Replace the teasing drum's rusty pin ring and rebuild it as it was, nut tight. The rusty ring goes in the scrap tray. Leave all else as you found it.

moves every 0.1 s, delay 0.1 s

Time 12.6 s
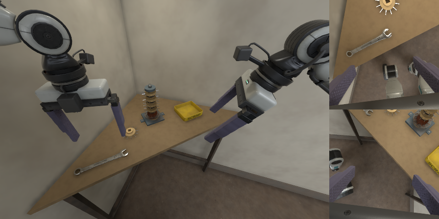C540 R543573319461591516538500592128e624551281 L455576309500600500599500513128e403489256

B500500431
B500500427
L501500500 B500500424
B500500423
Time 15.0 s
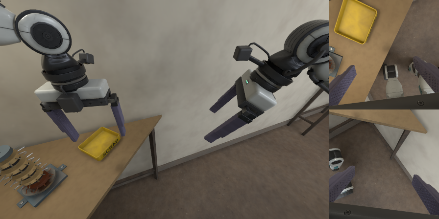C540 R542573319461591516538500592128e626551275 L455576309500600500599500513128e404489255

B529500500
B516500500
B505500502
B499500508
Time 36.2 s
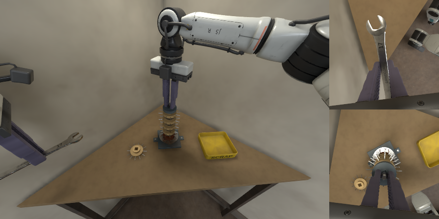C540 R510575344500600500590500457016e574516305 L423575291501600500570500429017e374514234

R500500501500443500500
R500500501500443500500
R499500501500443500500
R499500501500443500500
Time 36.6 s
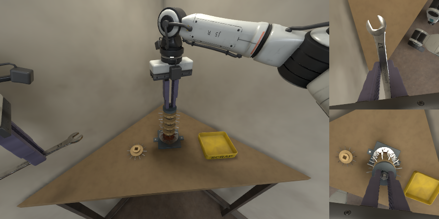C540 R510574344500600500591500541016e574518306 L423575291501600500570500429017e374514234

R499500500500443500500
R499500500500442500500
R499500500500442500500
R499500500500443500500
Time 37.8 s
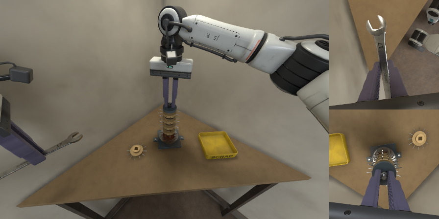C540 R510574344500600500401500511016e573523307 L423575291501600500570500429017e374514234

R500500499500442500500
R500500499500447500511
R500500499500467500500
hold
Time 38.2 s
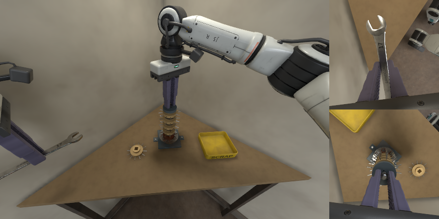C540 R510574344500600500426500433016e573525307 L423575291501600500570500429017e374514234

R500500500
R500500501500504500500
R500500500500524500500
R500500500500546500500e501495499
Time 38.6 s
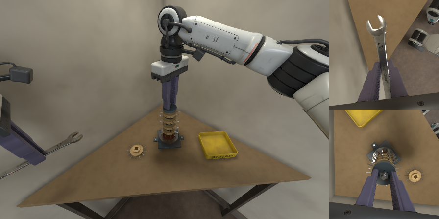C540 R510574344500600500433500426027e573525307 L423575291501600500570500429017e374514234

R501500500500556500500
R501500500500557500500
R500500500500557500500
R500500500500558500500
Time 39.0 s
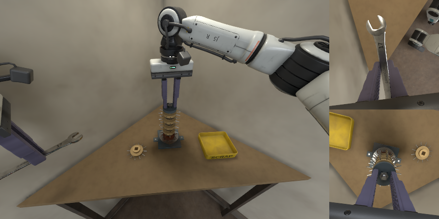C540 R510574344500600500400500495027e573523307 L423575291501600500570500429017e374514234

R500500500500558500500
R500500500500557500500
R500500500500557501500
R500500500500558501500
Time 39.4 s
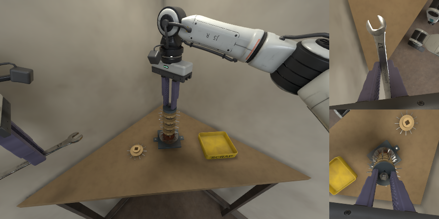C540 R510574344500600500432500573027e573522307 L423575291501600500570500429017e374514234

R500500500500558500500e500493498
R500500500500557500500
R500499500500557500500
R500499500500557500500
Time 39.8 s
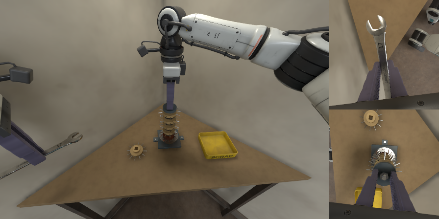C540 R510574344500600500513500599027e574520306 L423575291501600500570500429017e374514234

R500500500500557500500
R500500500500558500500
R500500500500558500500
R500500500500557500500
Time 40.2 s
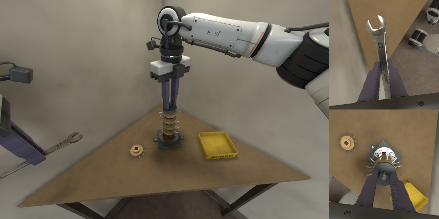C540 R510574344500600500584500554027e574518306 L423575291501600500570500429017e374514234

R500500500500557500500
R500500500500558500500e501491497
R500500500500558500500
R500500500501557500500
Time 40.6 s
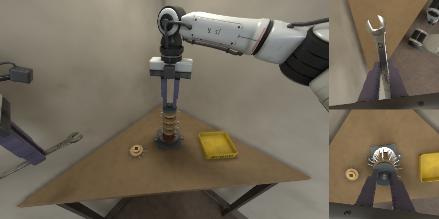C540 R510574344500600500595500470027e574516305 L423575291501600500570500429017e374514234

R500500500500557500500
R500500500500554500473
R500500500500533500500
R500500500500511500500
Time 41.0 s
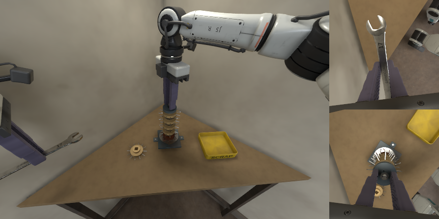C540 R510574344500600500540500409027e573513304 L423575291501600500570500429017e374514234

hold
hold
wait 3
R500500500500476500500
R500499500500452500500
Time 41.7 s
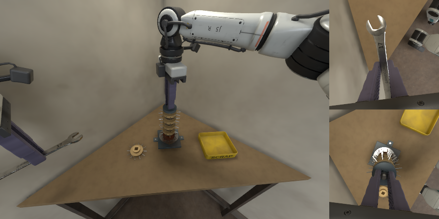C540 R510574344500600500531500405016e573513304 L423575291501600500570500429017e374514234

R500499500500443500500
R500499500500443500500
R500499500500443500500
R500499501500443500500
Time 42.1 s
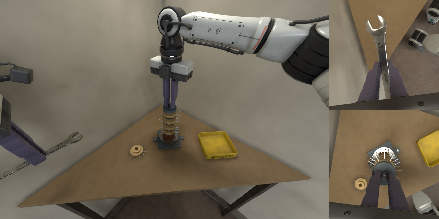C540 R510574344500600500590500456016e574516305 L423575291501600500570500429017e374514234

R500499501500442500500
R499499501500442500500
R499499501500443500500
R499499500500443501500
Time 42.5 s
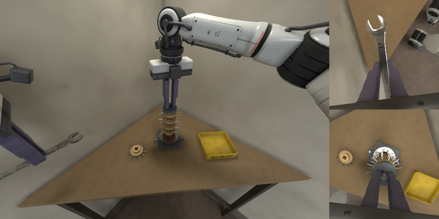C540 R510574344500600500592500540016e573518306 L423575291501600500570500429017e374514234

R499499500500443501500e501501500
R499499500500442501500
R499499500500442500500
R499499500500443500500
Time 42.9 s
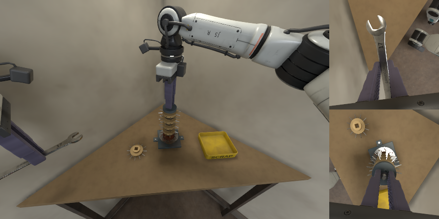C540 R510574344500600500528500596016e574520306 L423575291501600500570500429017e374514234

R499500500500443501500
R499500500500442501500
R499500500500442500500
R499500500500443500500
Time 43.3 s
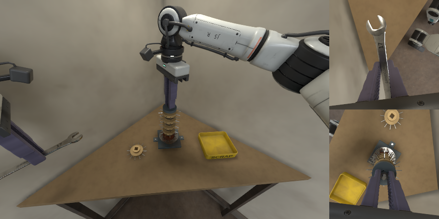C540 R510574344500600500445500583016e574522307 L423575291501600500570500429017e374514234

R499500500500443500500
R499500499500442500500
R499500499500442500500
R499500499500443500500
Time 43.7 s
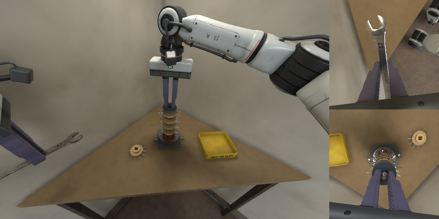C540 R510574344500600500401500511016e573524307 L423575291501600500570500429017e374514234

R500500499500443500500
R500500499500446500511
R500500499500466500500
hold
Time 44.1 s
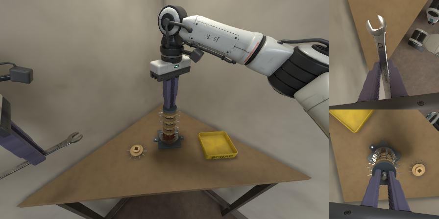C540 R510574344500600500426500433016e573525307 L423575291501600500570500429017e374514234

hold
R500500500500504500500
R500500501500524500500
R500500501500546500500e500494499
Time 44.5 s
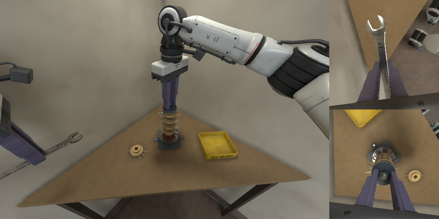C540 R510574344500600500431500427027e573525307 L423575291501600500570500429017e374514234

R500500500500556500500
R500499500500558500500
R501499500500558500500
R500500500500557500500
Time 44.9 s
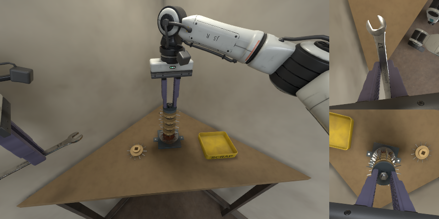C540 R510574344500600500401500485027e573523307 L423575291501600500570500429017e374514234

R500500500500557500500
R500500500500557501500
R500500500500558501500
R500500500500558500500
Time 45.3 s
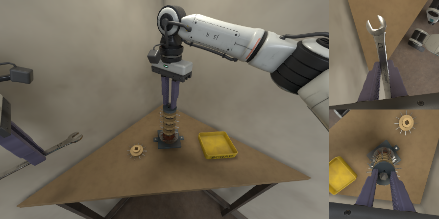C540 R510574344500600500432500574027e574522307 L423575291501600500570500429017e374514234

R500500500500557500500
R500500500500557500500e501493498
R500500500500558501500
R500500500500558501500
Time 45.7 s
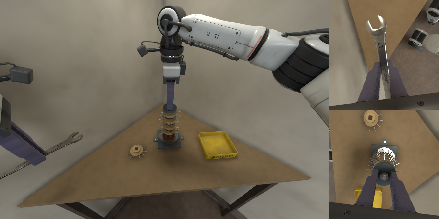C540 R510574344500600500513500599027e573520306 L423575291501600500570500429017e374514234

R500500500500557500500
R500500500500557500500
R500500500500557500500
R501500500500557500500
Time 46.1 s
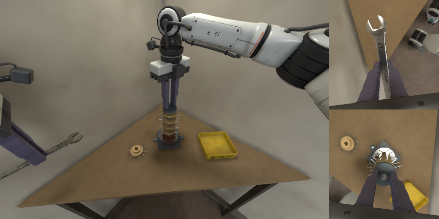C540 R510574344500600500584500554027e574519306 L423575291501600500570500429017e374514234

R500500500500558500500
R500499500500558500500e500492497
R500499500500557500500
R500500500500557500500
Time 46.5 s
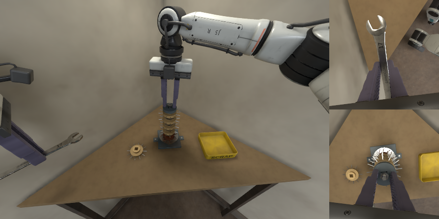C540 R510574344500600500598500480027e574516305 L423575291501600500570500429017e374514234

R500500500500557500500
R500500499500554500473
R500500500500534500500
R500500500
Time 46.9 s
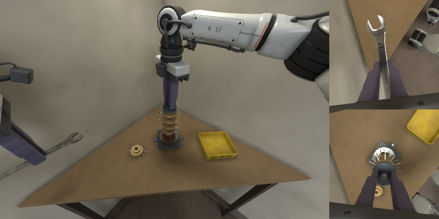C540 R510574344500600500540500408027e573513304 L423575291501600500570500429017e374514234

hold
hold
hold
R500500500500476500500
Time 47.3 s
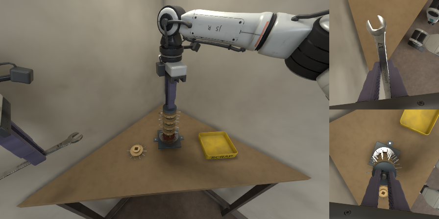C540 R510574344500600500531500405016e573513304 L423575291501600500570500429017e374514234

R500500500500452500500
R500500500500443500500
R500500500500443500500
R500500500500443500500
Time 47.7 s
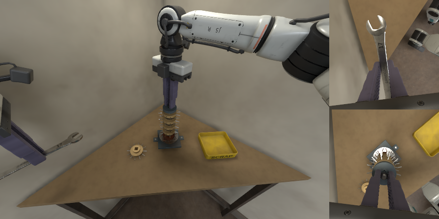C540 R510574344500600500578500437016e573515305 L423575291501600500570500429017e374514234

R500500500500442500500
R500500500500442500500e500503501
R499500500500443500500
R499500500500443500500
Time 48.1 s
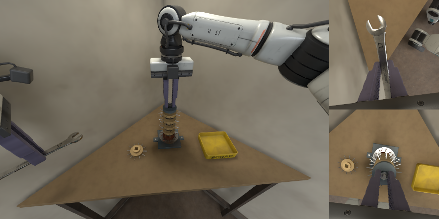C540 R510574344500600500600500508016e574517305 L423575291501600500570500429017e374514234

R499500500500442500500
R499500500500442500500
R499500500500443500500
R499500500500443500500
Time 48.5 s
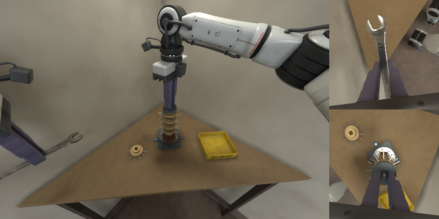C540 R510574344500600500549500587016e574520306 L423575291501600500570500429017e374514234

R499500500500442500500
R499500500500442500500
R499500500500442500500
R499500500500442500500
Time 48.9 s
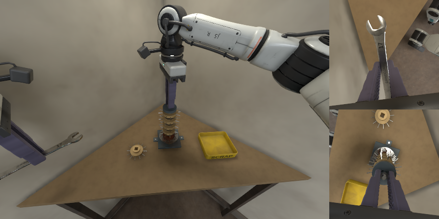C540 R510574344500600500464500593016e574522307 L423575291501600500570500429017e374514234

R499500500500443500500
R499500500500443500500
R499500500500442500500e500500500
R499500500500442500500
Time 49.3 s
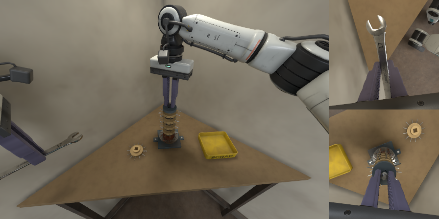C540 R510573344500600500406500533016e573523307 L423575291501600500570500429017e374514234

R499500500500443500500
R500500500500443499500
R500500500500446500511
R500500500500466500500
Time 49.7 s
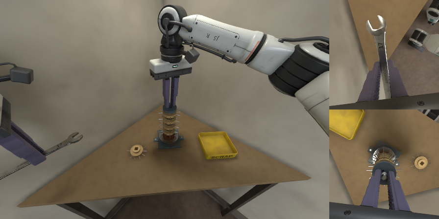C540 R510574344500600500414500449016e573524307 L423575291501600500570500429017e374514234

hold
hold
hold
hold
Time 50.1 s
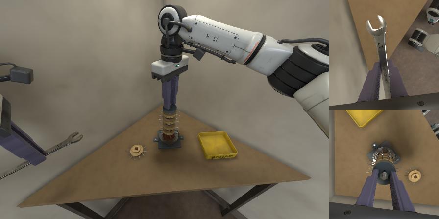C540 R510574344500600500433500426027e573525307 L423575291501600500570500429017e374514234

R500500500500504500500
R500500500500524500500
R500500500500546500500
R500500499500555500500
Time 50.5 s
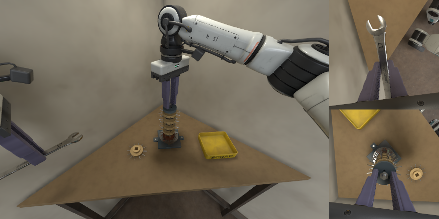C540 R510574344500600500422500437027e573525307 L423575291501600500570500429017e374514234

R500500500500557500500
R500500500500558500500
R500500500500558500500
R500500500500557500500e501494498
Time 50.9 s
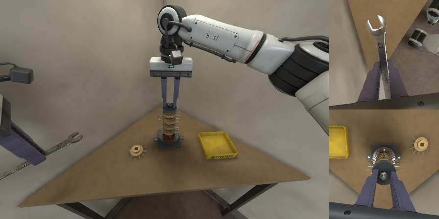C540 R510574344500600500402500517027e573524307 L423575291501600500570500429017e374514234

R500500500500557500500
R500500500500558501500
R500499500500558501500
R501500500500557500500
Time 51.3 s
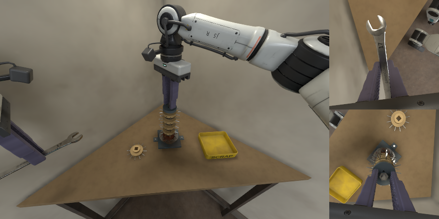C540 R510573344500600500450500587027e573521307 L423575291501600500570500429017e374514234

R500500500500557500500
R500500500500557500500
R500500500500558500500
R500500500500558500500
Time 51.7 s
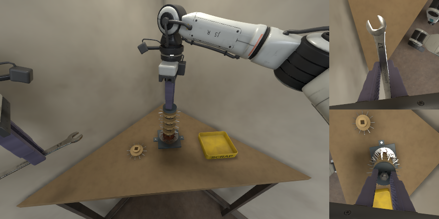C540 R510573344500600500534500594027e573520306 L423575291501600500570500429017e374514234

R500500500500557500500e500492498
R500500500500557500500
R500500500500557500500
R500500500500557500500
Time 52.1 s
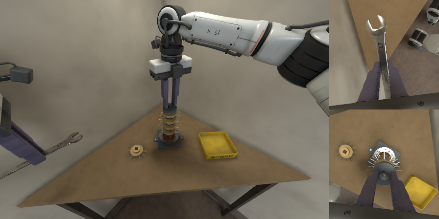C540 R510574344500600500590500544027e573517305 L423575291501600500570500429017e374514234

R500500500500558500500
R500500499500558500500
R500499500501557500500
R500499500500557500500
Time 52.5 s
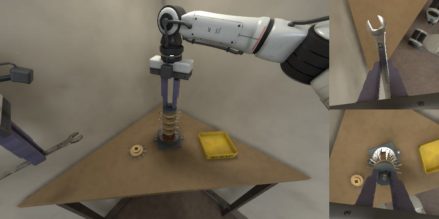C540 R510574344500600500587500450027e573515305 L423575291501600500570500429017e374514234

R500500500500554500473
R500501500500534500500
hold
hold
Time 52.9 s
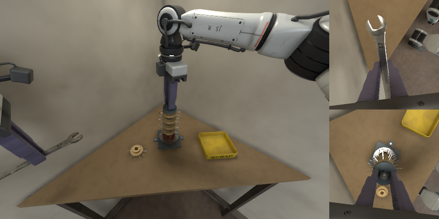C540 R510574344500600500535500406027e573513304 L423575291501600500570500429017e374514234

hold
hold
R500500500500476500500
R500499500500452500500
